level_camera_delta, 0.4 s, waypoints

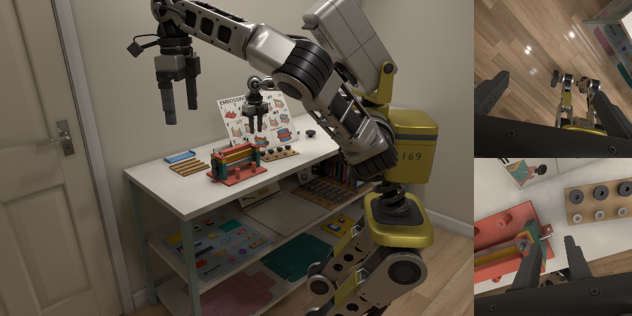R 63 464 1452, 0 100 0, 84 0 53, 31. L -127 180 722, 0 100 0, 25 0 97, 110. Base. Camera 622, -2 38 93, 100 5 0

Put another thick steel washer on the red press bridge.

R549598528500524500500 L499500500 B500500500
